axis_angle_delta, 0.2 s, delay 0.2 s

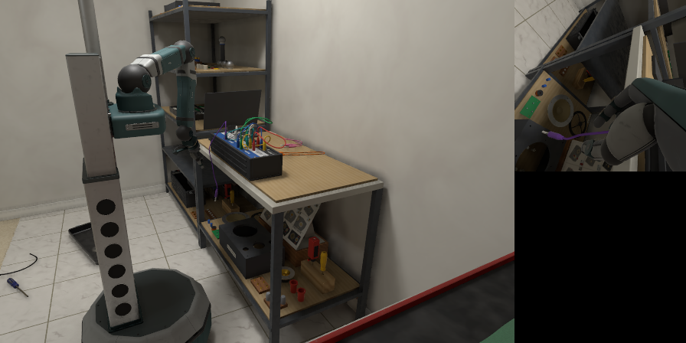R 370 281 754, 38 -16 -91, 28 96 -5, 12, tips 15 28 125, 16 66 125, 6 43 74. Base. Camera -73 -1338 1339, 40 85 -35, 91 -42 0

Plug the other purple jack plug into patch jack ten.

position: 1.0 1.8 -8.4; rotation: 0.82 -0.56 -0.13 4.7; gripper: 1.2; thumb: 0.0 0.0 0.0; index: 0.0 0.0 0.0; middle: -0.1 0.1 0.1
base: 0.0 0.0 0.0
